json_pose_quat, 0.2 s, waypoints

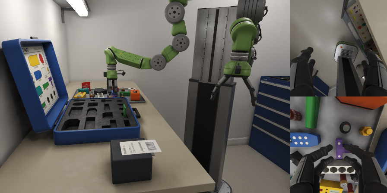R 247 -544 905, 0 0 -100, 59 80 0, 28, tips 18 -22 147, 18 22 146, -18 22 147, -18 -22 147. L 370 229 1026, 0 0 -100, 19 -98 0, 126, tips 18 74 147, 18 -74 147, -18 -74 147, -18 74 147. Base. Camera 1179 376 1225, -79 -55 -26, -58 82 3
{"right": {"position": [0.247, -0.544, 0.905], "rotation": [0.001, -0.312, -0.950, 0.000], "gripper": 0.028, "thumb": [0.018, -0.022, 0.147], "index": [0.018, 0.022, 0.146], "middle": [-0.018, 0.022, 0.147], "ring": [-0.018, -0.022, 0.147]}, "left": {"position": [0.370, 0.229, 1.026], "rotation": [0.001, -0.995, -0.096, 0.000], "gripper": 0.126, "thumb": [0.018, 0.074, 0.147], "index": [0.018, -0.074, 0.147], "middle": [-0.018, -0.074, 0.147], "ring": [-0.018, 0.074, 0.147]}, "base": [0.000, 0.000, 0.000]}

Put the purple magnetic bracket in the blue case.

{"right": {"position": [0.247, -0.542, 0.885]}, "left": {"rotation": [0.001, -0.996, -0.090, 0.001]}}
